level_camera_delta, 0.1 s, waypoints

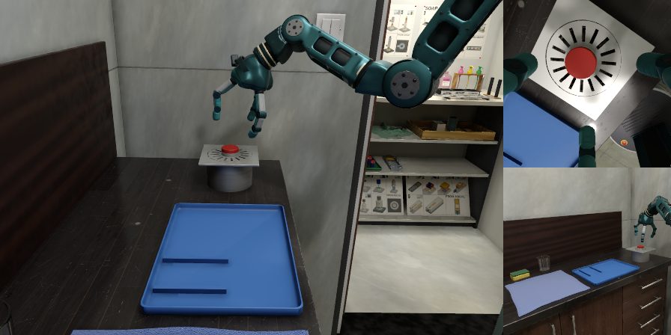R -20 253 937, -24 96 12, 97 23 7, 99, tips 0 -58 152, 50 29 152, -50 29 152. Base. Camera 421, 1 37 93, 100 -3 0

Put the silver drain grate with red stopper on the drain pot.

R513480499507505517501t500500500i501501500m499501500 B501500500
